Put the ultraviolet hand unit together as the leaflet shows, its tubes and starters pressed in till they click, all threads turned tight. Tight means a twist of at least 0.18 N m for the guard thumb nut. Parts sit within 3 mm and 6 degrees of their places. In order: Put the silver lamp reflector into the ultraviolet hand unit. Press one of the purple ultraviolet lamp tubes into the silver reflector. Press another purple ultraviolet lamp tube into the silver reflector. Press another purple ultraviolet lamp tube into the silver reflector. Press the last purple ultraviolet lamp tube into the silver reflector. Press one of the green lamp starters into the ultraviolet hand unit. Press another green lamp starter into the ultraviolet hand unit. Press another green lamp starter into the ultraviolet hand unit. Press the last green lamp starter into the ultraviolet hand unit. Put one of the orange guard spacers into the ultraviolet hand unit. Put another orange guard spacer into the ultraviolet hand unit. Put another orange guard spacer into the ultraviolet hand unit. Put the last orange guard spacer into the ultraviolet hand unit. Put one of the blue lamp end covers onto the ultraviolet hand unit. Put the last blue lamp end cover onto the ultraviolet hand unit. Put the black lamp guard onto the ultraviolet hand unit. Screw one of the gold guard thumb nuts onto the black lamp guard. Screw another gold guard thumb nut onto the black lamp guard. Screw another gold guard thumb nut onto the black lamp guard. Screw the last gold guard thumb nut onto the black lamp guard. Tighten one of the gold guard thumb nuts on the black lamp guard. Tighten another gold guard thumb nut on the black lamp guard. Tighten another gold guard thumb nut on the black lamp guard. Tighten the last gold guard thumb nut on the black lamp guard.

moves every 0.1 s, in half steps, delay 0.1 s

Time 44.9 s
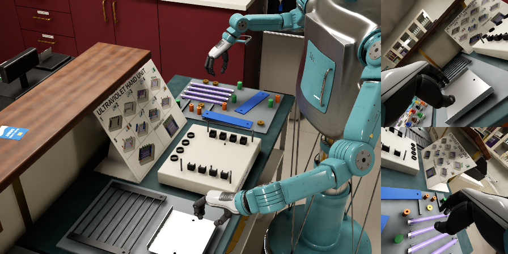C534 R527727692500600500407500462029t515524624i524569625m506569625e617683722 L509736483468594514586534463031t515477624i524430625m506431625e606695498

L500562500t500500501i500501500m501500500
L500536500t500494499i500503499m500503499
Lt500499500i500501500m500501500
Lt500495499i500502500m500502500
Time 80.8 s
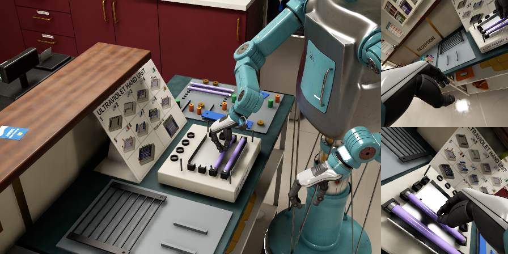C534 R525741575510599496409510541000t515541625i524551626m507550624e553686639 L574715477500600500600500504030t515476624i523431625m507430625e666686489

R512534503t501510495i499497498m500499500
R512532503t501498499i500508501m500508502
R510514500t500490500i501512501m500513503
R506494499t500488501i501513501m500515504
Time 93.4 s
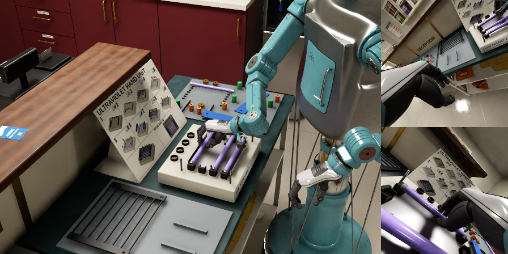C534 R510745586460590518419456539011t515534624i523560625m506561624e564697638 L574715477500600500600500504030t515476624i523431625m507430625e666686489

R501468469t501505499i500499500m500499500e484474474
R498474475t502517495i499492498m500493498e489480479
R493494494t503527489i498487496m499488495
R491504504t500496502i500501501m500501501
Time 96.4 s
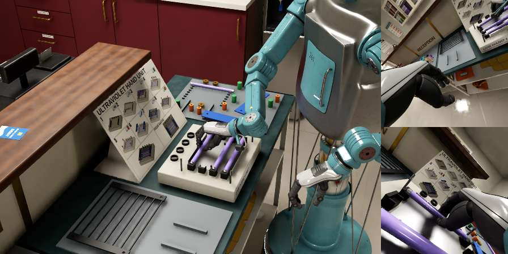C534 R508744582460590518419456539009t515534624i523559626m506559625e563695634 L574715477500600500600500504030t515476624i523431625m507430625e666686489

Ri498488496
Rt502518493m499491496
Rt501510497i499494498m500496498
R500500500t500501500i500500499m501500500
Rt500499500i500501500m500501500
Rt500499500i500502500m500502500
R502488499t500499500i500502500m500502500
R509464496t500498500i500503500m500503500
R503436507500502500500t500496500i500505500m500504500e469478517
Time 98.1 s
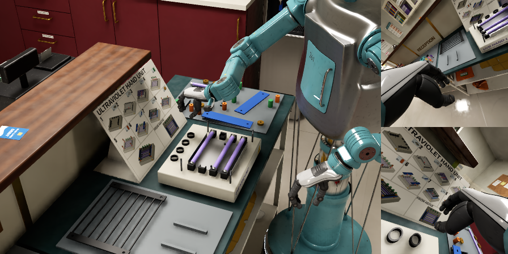C534 R493727617474595520430467564029t515525624i524569626m507569625e551689656 L574715477500600500600500504030t515476624i523431625m507430625e666686489

R482500638491530494500e508496588
R490500637491530494500e511490591
R494500638489530493500e513484592
R498498637489530493500e518482589
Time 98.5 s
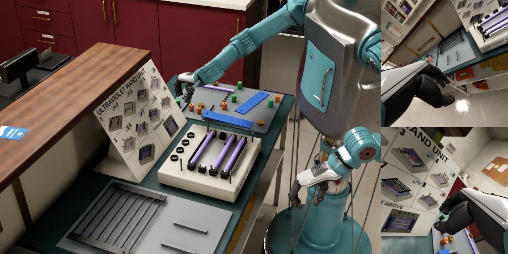C534 R490727645483597518444476580029t515525624i524569626m507569625e552687675 L574715477500600500600500504030t515476624i523431625m507430625e666686489

R502500638489530493500e525484584
R504500639489530495500e531482579
R508500640491530496500e534478574
R508498640491530496500e533474567
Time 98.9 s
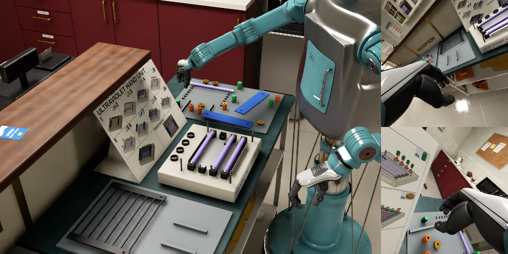C534 R491727674491599512462485591029t515525624i524569626m507569625e557684693 L574715477500600500600500504030t515476624i523431625m507430625e666686489

R509498638489530493500e530472563
R509500638489530493500
R509500638489528495500
R507500633491526496500
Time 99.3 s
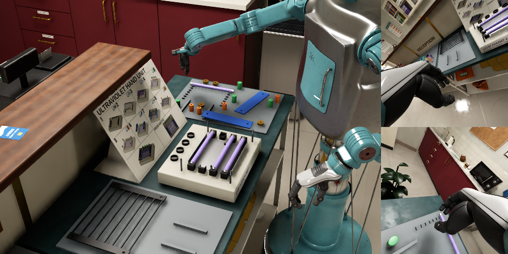C534 R493728703497600506482494598029t515525624i524569626m507569625e564678707 L574715477500600500600500504030t515476624i523431625m507430625e666686489

R508500623491526496500
R505500590495520497500
R502498544
R500498510500502500500
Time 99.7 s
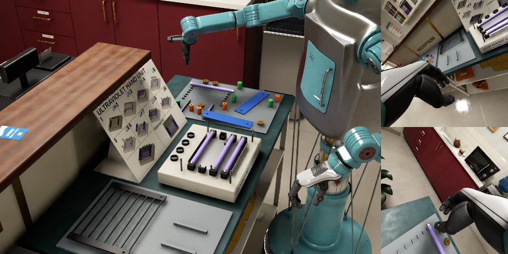C534 R494728725500600500498500600029t515525624i524569626m507569625e567674712 L574715477500600500600500504030t515476624i523431625m507430625e666686489

hold
hold
B500501499
B503506493
B508517482
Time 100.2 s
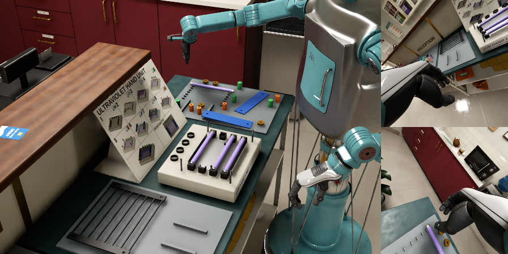C534 R494727725500600500498500600029t515525624i524569626m507569625e567673712 L574715477500600500600500504030t515476624i523431625m507430625e666686489

B515529469
B521539458
B525546450
B528551445
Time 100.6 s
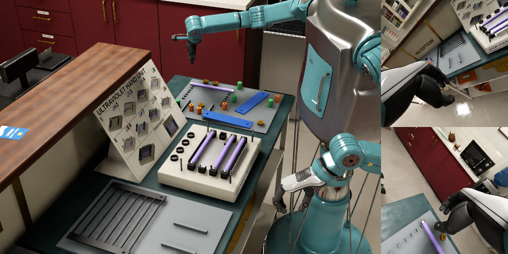C534 R502727725500600500507500600029t515525624i524569626m507569625e573673706 L560715471500600500600500495030t515476624i523431625m507430625e653686474

B530554442
B530554441
B528550444
B524544451
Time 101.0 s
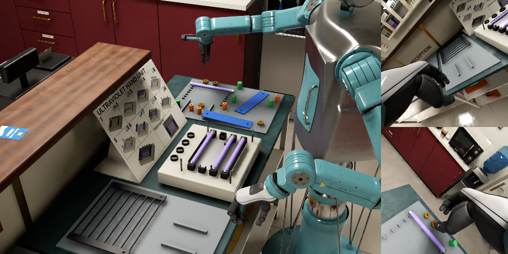C534 R516727721500600500524500597029t515525624i524569626m507569625e583673690 L530715460500600500598500478030t515476624i523431625m507430625e621686448

B520537460
B514527471
B508515483
hold
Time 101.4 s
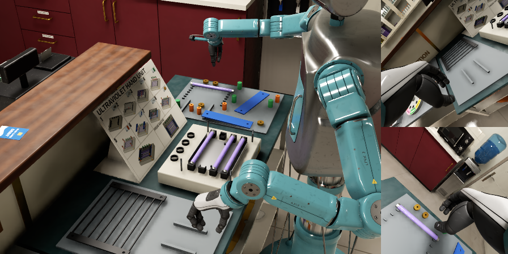C534 R526727717500600500536500593029t515525624i524569626m507569625e589673678 L507715457500600500594500466030t515476624i523431625m507430625e596686433

hold
hold
hold
hold
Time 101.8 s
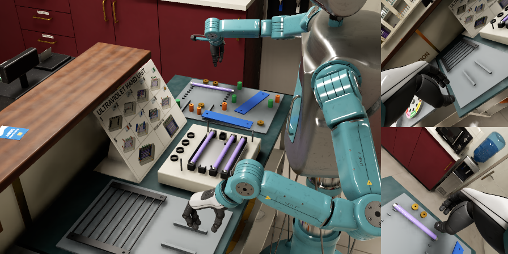C534 R528727717500600500537500593029t515525624i524569626m507569625e590673677 L505715458500600500594500465030t515476624i523431625m507430625e594686432

hold
hold
R508522500500502500500t500503500i500496500m500496500
R516546502t501507499i500496499m499497499
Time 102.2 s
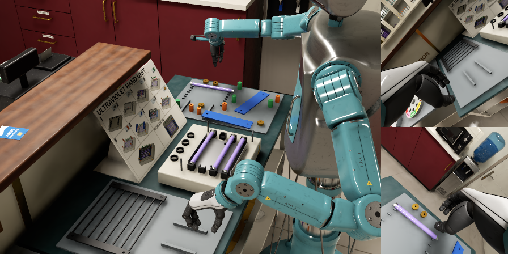C534 R528727717500600500537500593029t515525624i524569626m507569625e590673677 L505715457500600500594500465030t515476624i523431625m507430625e594686432

R514570501t500503500i500497500m500498500
R506578501t501504499i500497499m500498499
R500576500t501509498i499495499m500495499
R500564500t500499500i500501500m500499500
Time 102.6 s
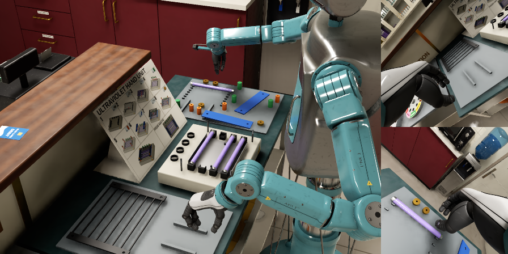C534 R530740717500600500538500592021t515529624i524565625m507566625e590678675 L505715457500600500594500465030t515476624i523431625m507430625e594686432

R500538500i500502501m500501501
hold
R500500500
hold
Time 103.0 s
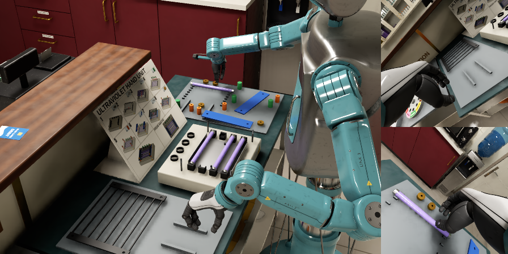C534 R530749717500600500538500592021t515529624i524565626m507565625e588681672 L505715457500600500594500465030t515476624i523431625m507430625e594686432

hold
hold
R498526500500502500500
R498550500
R499558498
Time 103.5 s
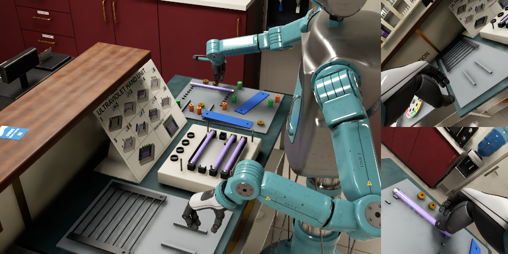C534 R530752717500600500539500592021t515529624i524565626m507565625e587682671 L505715457500600500594500465030t515476624i523431625m507430625e594686432

R498546500
R500526500
R500508500t500502500i500496500m500497500
Rt500504500i500494500m500495500
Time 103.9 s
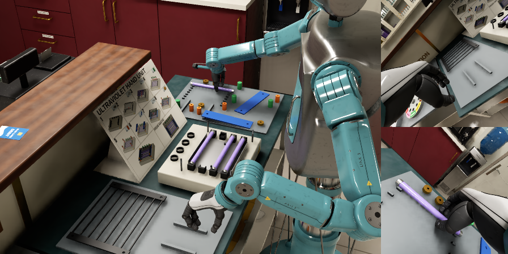C534 R529760717500600500539500592021t515529624i524565626m507565625e583685667 L505715457500600500594500465030t515476624i523431625m507430625e594686432

Ri500494500m500495500
Rt500504500m500496500
Rt500499500m500499500
Rt500505499i500496499m500498499
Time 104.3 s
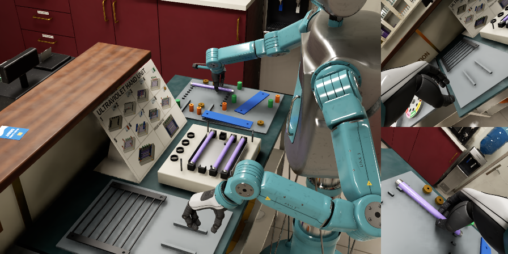C534 R529760717500600500539500592013t515532624i524560626m507560626e583686667 L505715457500600500594500465030t515476624i523431625m507430625e594686432

Rt501511496i499494497m499495497
Rt501515495i499493497m499494497
R500498500
R500480500t502514496i499492498m500494498
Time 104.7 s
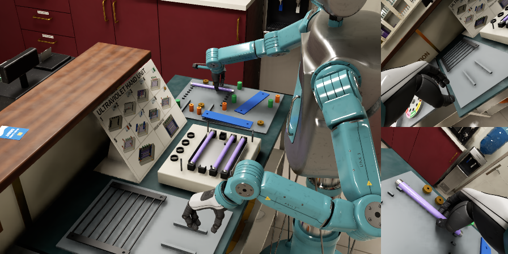C534 R529760717500600500539500592010t515533624i524559625m506559624e583686667 L505715457500600500594500465030t515476624i523431625m507430625e594686432

R500456500
R500424500e529468534
R499396498i498492497
R496380481500494500500
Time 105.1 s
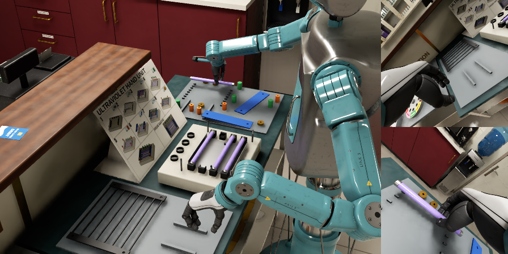C534 R529749717500600500539500592010t515533624i524559626m506559625e587682671 L505715457500600500594500465030t515476624i523431625m507430625e594686432

R492384455500484500500t501512497i498493498
R487418417500470500500m500495498
R480456386502460500500t501511496i499494498
R476484367502454499500t501510497m500496499
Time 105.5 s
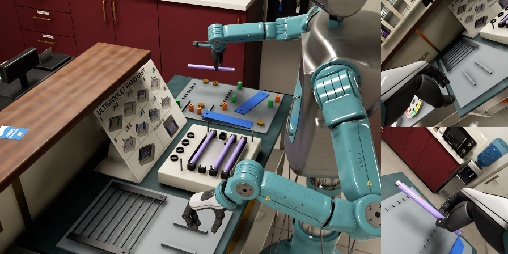C534 R527728705499600501525499597010t515533624i523559626m507559625e594675677 L505715457500600500594500465030t515476624i523431625m507430625e594686432

R475496361502454499500t501508497i499495498m499497499e497514493
R475502361500452500500e489518487
R475502363500452500500e480524481
R475502361502452500500t501510497m500496498e471530475
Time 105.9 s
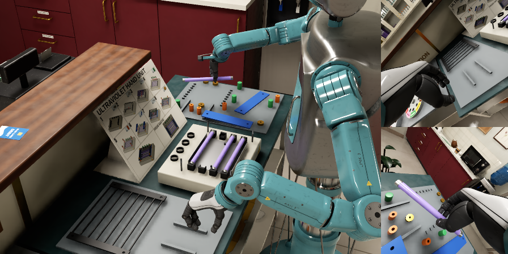C534 R523727676499600503491497600011t515533624i523559625m506559625e595678676 L505715457500600500594500465030t515476624i523431625m507430625e594686432

R477500361502452500500t501513496i499493498m500495498e466532469
R479500363502454500500t502514496e463532465
R481500364502454500500t502515496i499492498m500494498e458532459
R485502363500452500500i499492497e455532456
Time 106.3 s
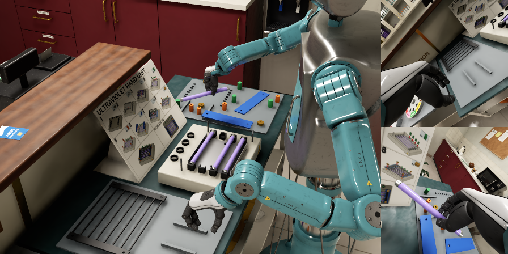C534 R518727648497600505458494591010t515533624i523559626m506559625e588684670 L505715457500600500594500465030t515476624i523431625m507430625e594686432

R488500361500452500500t501513496e454530452
R493500363502454500500t501511497i499493498m500495498e455528448
R498500362501454502500t501509497i499495498m500497498e456526444
R508502362501454502500t501508498m499497499e459526441
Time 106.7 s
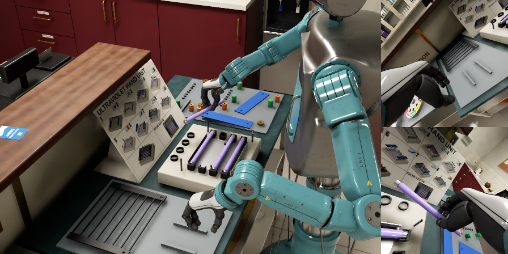C534 R516727619495600505430493571010t515533624i524558626m507559625e578690660 L505715457500600500594500465030t515476624i523431625m507430625e594686432

R511502365500454500500t501507498i499496498m499498499e461524439
R515512374500458500500i499496499e469522439
R516526391500464502500t501508498m500497499e480520446
R510548432500478502500t501509497i499495498m500496498e498518467
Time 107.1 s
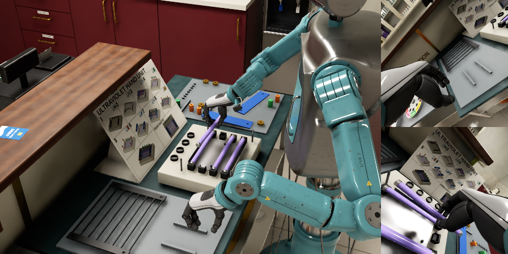C534 R519729591493600504412492546011t515533624i524559626m506559625e570696647 L505715457500600500594500465030t515476624i523431625m507430625e594686432

R504562474e513516489
R501546496m500496499
Rt501511497i499494499m500496499
Rt502514496i499492498m500494498
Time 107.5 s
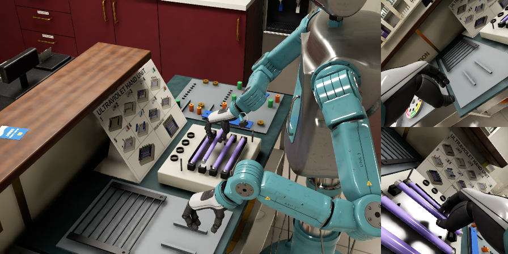C534 R520739585492600504409491540011t515533624i524559625m506559625e571699642 L505715457500600500594500465030t515476624i523431625m507430625e594686432

hold
Rt502513496i499493497
Rt501511497i499494498m499496498
Rt501509497i499495498
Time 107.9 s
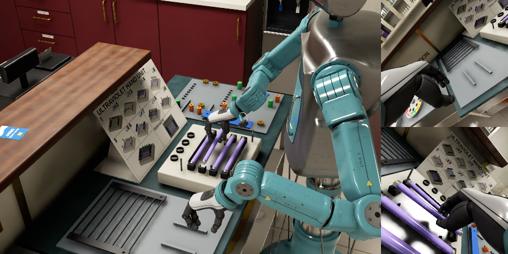C534 R520739585492600503409491540010t515533624i524558625m507559625e571699642 L505715457500600500594500465030t515476624i523431625m507430625e594686432

Rt501508498m499497499
Rm500497499
R500506502
R498518501500504500500
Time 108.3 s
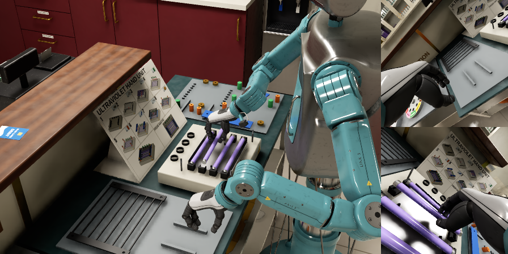C534 R520739585492600503409491540011t515533624i524558625m506559625e571699642 L505715457500600500594500465030t515476624i523431625m507430625e594686432

R498528501498506500500
R500528500
R502520500t501505499i499498500m500498500
Rt499500500i500499500m500499500
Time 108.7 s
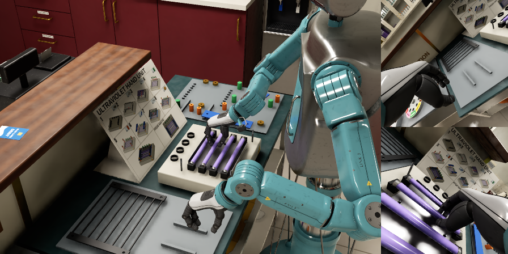C534 R519744586492600503410492543011t515533624i524558625m507559625e573700642 L505715457500600500594500465030t515476624i523431625m507430625e594686432

Rt500499500i500501500m500501500
Rt500498500i500501500m500502500
Ri500502500
hold
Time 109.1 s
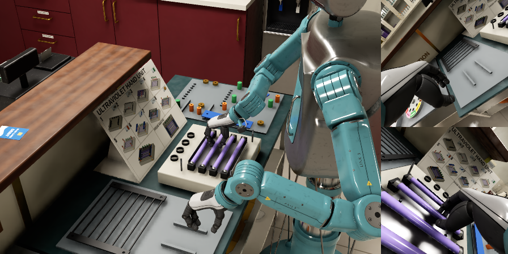C534 R519744586492600503410492543015t515531624i524560626m507561626e573701642 L505715457500600500594500465030t515476624i523431625m507430625e594686432

hold
Rt500501500i500502500m500501500
R493492486t501500500i500503500m500502500
R485476459
R482472453t500506500i500493500m500494500
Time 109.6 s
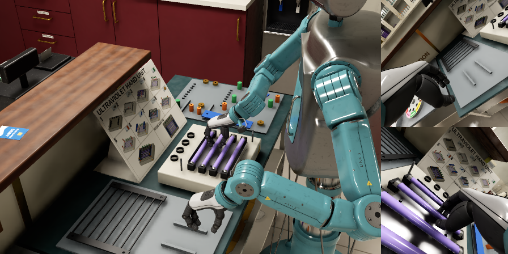C534 R519744585492600503410492543016t515531624i524562626m507562626e573701641 L505715457500600500594500465030t515476624i523431625m507430625e594686432

R490486473t500505500i500493500m500494500
R497500493t500505500i499493499m500494499
R500504502t500505500i499492499m500494499
Rm500494500
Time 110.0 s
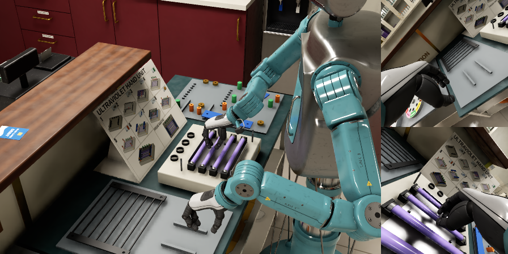C534 R517741578492600503410492543006t515535624i524557626m507557626e569701635 L505715457500600500594500465030t515476624i523431625m507430625e594686432

Rt500505500
R500506500t500505500i500498500m500497500
R502516500t500504499i500498500m499497499e500500502
R504524501t501514495i498493498m499493497e502500500
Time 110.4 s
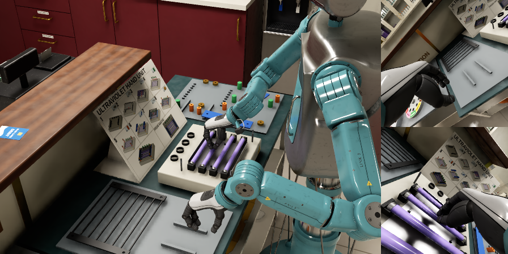C534 R517741579492600503410492543000t515540625i524551626m507551625e569701635 L505715457500600500594500465030t515476624i523431625m507430625e594686432

R506530501t503525489i496488495m499489495
R508534502500500498500t502521490i498493497m499492496
R508536502t501509496i500501499m499501500
R506524501t500494499i501509500m499510502
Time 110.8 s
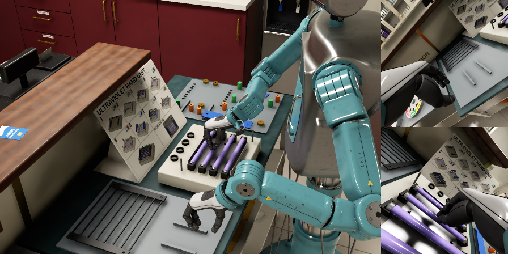C534 R516741579490599503410490543000t515541624i522549625m508548623e569701635 L506715457500600500594500465030t515476624i523431625m507430625e594686432

R503502503t501488500i502513500m501515503
R501490502t500487501i501513500m500517504
R500486500t500490501i500511500m500516504
Rt500497501i500504500m500504501
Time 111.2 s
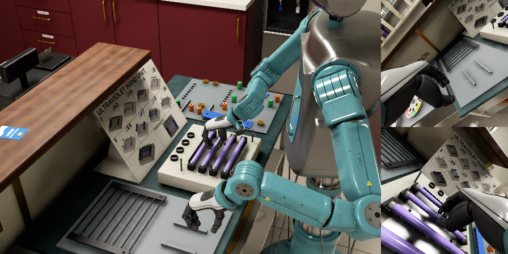C534 R517741579492600503410491543013t515533624i524561625m507561624e569701635 L505715457500600500594500465030t515476624i523431625m507430625e594686432

Ri500500501m500499500
R500508502
R498526501t500501500m500498500
R498532501t500506500i500495500m500495500
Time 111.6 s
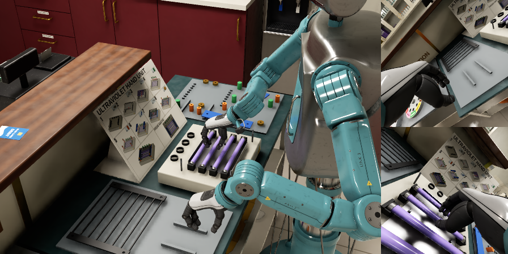C534 R517741578492600503410491543020t515529625i524564626m506565625e569701635 L505715457500600500594500465030t515476624i523431625m507430625e594686432

Ri500493500m500495500
R500506500t500505500m500495500
Rt500505498i499497499m500498499
R500500500t501515495i498494497m500494497
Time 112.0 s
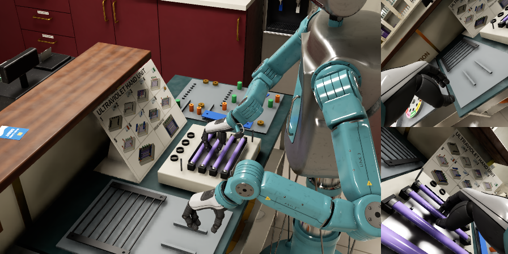C534 R517745579492600503410491543012t515533625i524559626m506560626e570702635 L505715457500600500594500465030t515476624i523431625m507430625e594686432

R500498500t502520492i498491496m499492496
R500496500t502518493
Rt502519493m499492496
Rt502520492i498490496m500491495
Rt502522492i498488496m500489495
hold
Rt502517494i498491497m499492497
Rt501506498i499497499m499497499
R500498500t500499500i500501500m500501500
Rt500499500i500502500m500501500
R500496500t500499500i500502500m500502500
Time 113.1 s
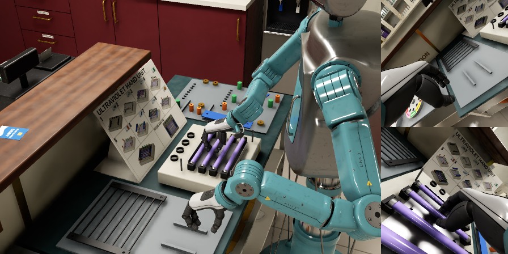C534 R517745579492600503410491543013t515532624i524560626m506561625e570702635 L505715457500600500594500465030t515476624i523431625m507430625e594686432

R502474499t500499500i500502500m500502500e487492503
R501448502e480486506
R495424521t500494500i500507500m500506500e479478520
R485416546500500498500e483470537
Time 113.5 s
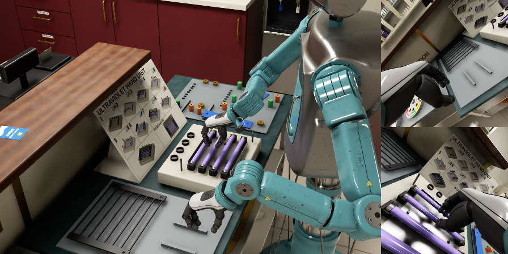C534 R517737579492600503410491543016t515531624i524562626m506563625e568700635 L505715457500600500594500465030t515476624i523431625m507430625e594686432

R474444582e503464566
R465480613499498496500e524462590
R459498630e538458599
R458500632499498498500e542454590
